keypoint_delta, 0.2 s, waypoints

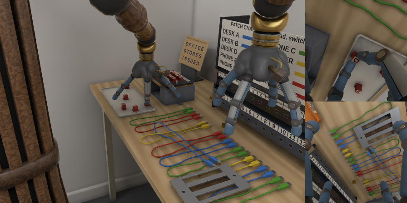R 259 333 647, 0 100 0, -69 0 73, 195, tips 0 -110 179, 109 0 179, 0 109 179, -109 0 179. L -26 508 1131, 0 100 0, 8 0 -100, 13, tips 0 17 179, 140 0 163, 0 -15 179, -139 0 163. Camera 550, 0 42 91, 100 0 0

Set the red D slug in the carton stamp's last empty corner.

R500500500500500500500500500t500500500m500500500 L502463508500499511501499484t500497499i497500502m500504498r502500502
